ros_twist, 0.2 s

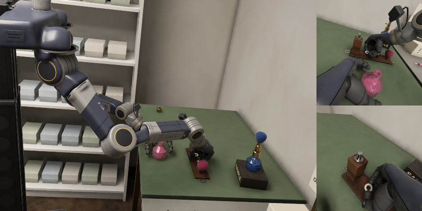R 645 -165 14, -7 31 -95, 98 22 0, 8, tips 17 30 106, 18 61 107, 6 43 74, -10 40 65, -21 39 59. L 487 -130 32, 4 -82 -57, -100 -4 0, 86, tips 15 4 124, 24 -97 125, 7 -97 125, -10 -40 66, -22 -39 60. Base. Camera 92 -1174 697, 31 87 -38, 95 -28 11

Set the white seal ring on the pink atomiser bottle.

right_twist: {linear: {x: -0.041, y: 0.008, z: 0.102}, angular: {x: 0.00, y: 0.01, z: -0.13}}
right_gripper: {position: 0.006}
right_thumb: {thumb_x: 0.000, thumb_y: 0.008, thumb_z: -0.002}
right_index: {index_x: -0.001, index_y: -0.011, index_z: -0.006}
right_middle: {middle_x: 0.000, middle_y: 0.000, middle_z: -0.005}
right_ring: {ring_x: 0.000, ring_y: 0.000, ring_z: -0.005}
right_little: {little_x: -0.002, little_y: 0.000, little_z: -0.009}
left_twist: {linear: {x: 0.000, y: 0.000, z: 0.000}, angular: {x: 0.00, y: 0.00, z: 0.00}}
left_gripper: {position: 0.085}
left_thumb: {thumb_x: 0.000, thumb_y: 0.000, thumb_z: 0.000}
left_index: {index_x: 0.000, index_y: 0.000, index_z: 0.000}
left_middle: {middle_x: 0.000, middle_y: 0.000, middle_z: 0.000}
left_ring: {ring_x: 0.000, ring_y: 0.000, ring_z: 0.000}
left_little: {little_x: 0.000, little_y: 0.000, little_z: 0.000}
cmd_vel: {linear: {x: 0.000, y: 0.000}, angular: {z: 0.00}}
